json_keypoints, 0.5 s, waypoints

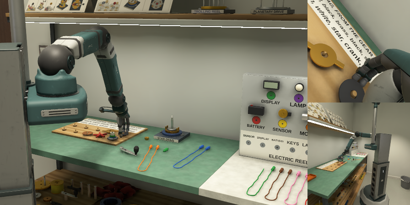R 391 562 845, 1 2 -100, 52 85 2, 49, tips 15 11 125, 24 75 126, 6 75 126. Base. Camera 19 -1325 1462, 26 94 -23, 96 -27 0
{"arm": {"points": [388.9, 559.5, 965.3, 372.5, 532.0, 844.6, 408.8, 591.1, 846.1], "thumb": [15.1, 11.1, 124.6], "index": [24.3, 75.3, 125.6], "middle": [6.4, 75.5, 125.8]}, "base": [0.0, 0.0, 0.000]}

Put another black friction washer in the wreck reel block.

{"arm": {"points": [390.5, 558.6, 982.5, 378.1, 537.9, 861.9, 406.4, 583.2, 863.1], "thumb": [15.1, 19.2, 123.7], "index": [23.2, 71.5, 124.7], "middle": [6.4, 71.3, 124.6]}, "base": [-0.1, 0.0, 0.000]}
